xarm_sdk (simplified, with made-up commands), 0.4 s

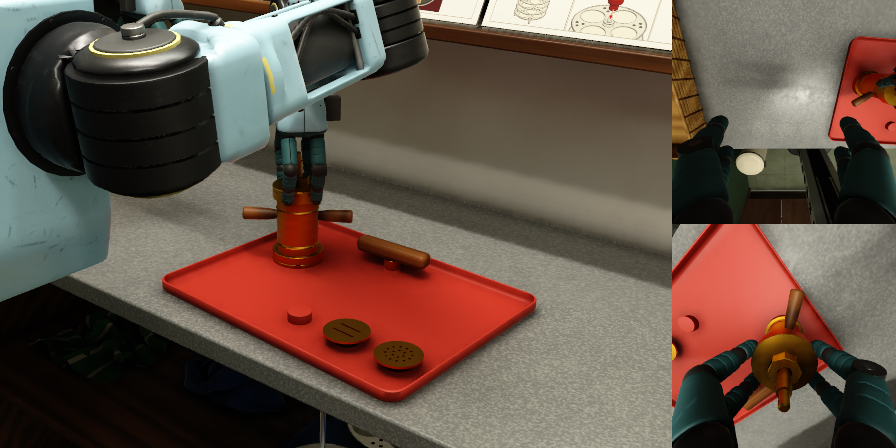R 528 17 110, 0 0 -100, 67 75 0, 51, tips 20 -33 130, 19 35 131, -19 32 131, -19 -31 131. L 488 249 235, 0 0 -100, 0 -100 0, 112, tips 19 66 131, 19 -66 131, -19 -66 131, -19 66 131. Camera -294 -685 502, 73 57 -38, 62 -79 2
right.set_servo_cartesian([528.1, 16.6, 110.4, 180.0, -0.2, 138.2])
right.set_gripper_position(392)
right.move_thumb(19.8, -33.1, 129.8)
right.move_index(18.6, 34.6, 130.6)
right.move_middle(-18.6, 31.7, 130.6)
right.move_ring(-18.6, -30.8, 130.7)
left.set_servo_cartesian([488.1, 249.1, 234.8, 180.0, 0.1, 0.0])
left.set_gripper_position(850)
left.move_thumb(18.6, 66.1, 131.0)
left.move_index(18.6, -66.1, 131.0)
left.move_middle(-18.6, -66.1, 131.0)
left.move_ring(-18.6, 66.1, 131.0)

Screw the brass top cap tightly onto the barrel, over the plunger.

right.set_servo_cartesian([527.1, 18.4, 105.8, 179.7, -0.2, 75.4])
right.set_gripper_position(280)
right.move_thumb(18.1, 2.2, 117.3)
right.move_index(21.6, -18.9, 99.8)
right.move_middle(-15.6, -20.0, 99.7)
right.move_ring(-15.6, 20.6, 100.6)
left.set_servo_cartesian([488.7, 249.8, 234.5, 179.9, 0.1, 0.1])
